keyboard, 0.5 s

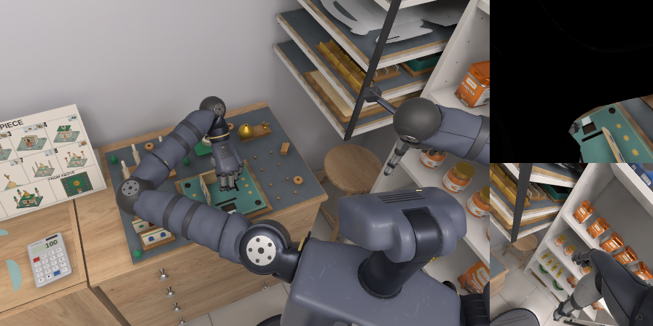R 367 633 512, 0 100 0, 79 0 62, 96, tips 15 -12 123, 21 106 124, 4 106 125, -13 107 122, -28 104 102. L -47 908 629, -4 100 -6, -45 4 89, 16, tips 15 -31 125, 24 -63 125, 6 -62 125, -10 -40 66, -21 -39 59. Base. Camera 1077, 2 79 61, 100 -2 0

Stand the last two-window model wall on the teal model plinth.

L> a29 f17 s96 e2 l2
